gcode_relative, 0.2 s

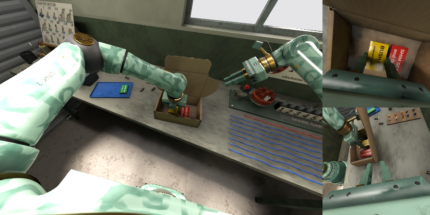R 613 -197 195, -1 71 -71, 100 -3 -5, 23. L 531 28 39, 23 -2 -97, -3 -100 1, 47. Base. Camera 155 16 509, 61 13 -78, 22 -98 0

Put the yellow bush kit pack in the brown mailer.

T2 G91 G1 X-0.2 Y-0.2 Z-14.2 A0.0 B0.0 C0.0 S44.5
